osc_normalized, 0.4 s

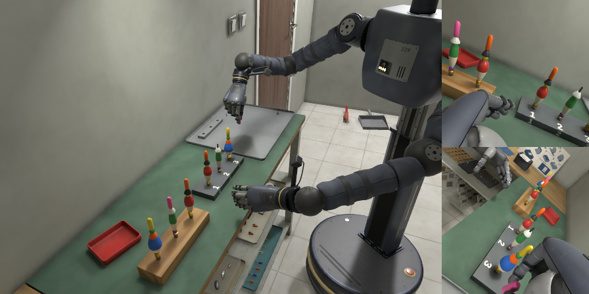R 531 -315 170, 2 2 -100, 77 64 2, 2, tips 15 34 124, 16 57 125, 7 45 63, -10 43 56, -22 41 51. L 665 14 111, -30 -79 -54, -92 38 -4, 96, tips 15 12 123, 21 -106 124, 4 -106 125, -12 -107 122, -28 -104 102. Base. Camera 1077 660 755, -36 -76 -54, -89 46 -5

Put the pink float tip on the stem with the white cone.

[0.521, 0.181, 0.221, -0.006, 0.005, -0.334, 1.00, 0.000, 0.000, 0.000, 0.000, 0.000, 0.000, 0.000, 0.000, 0.000, 0.000, 0.000, 0.000, 0.000, 0.000, 0.000, 0.000, 0.000, 0.000, 0.000, 0.000, 0.000, -1.00, 0.000, 0.000, 0.000, 0.000, 0.000, 0.000, 0.000, 0.000, 0.000, 0.000, 0.000, 0.000, 0.000, 0.000, 0.000, 0.000, 0.000, 0.000]
